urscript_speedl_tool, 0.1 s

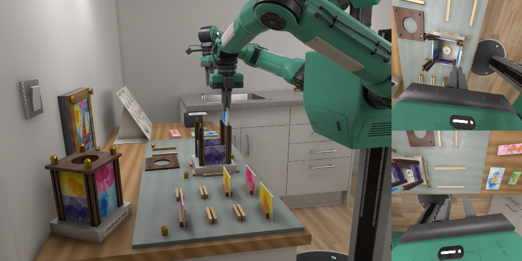R 61 114 1301, 1 100 -1, -30 1 95, 31. L 105 179 1023, -1 100 7, 99 1 12, 2. Base. Camera 1225, -1 25 97, 100 3 0

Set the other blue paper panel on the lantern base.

speedl(in_tool([0.000, 0.000, 0.000, 0.00, 0.00, 0.00]), a=5) # right
rq_move(182) # right
speedl(in_tool([0.018, 0.001, 0.094, 0.01, -0.25, 0.00]), a=5) # left
rq_move(247) # left
set_base([0.000, 0.000, 0.00])
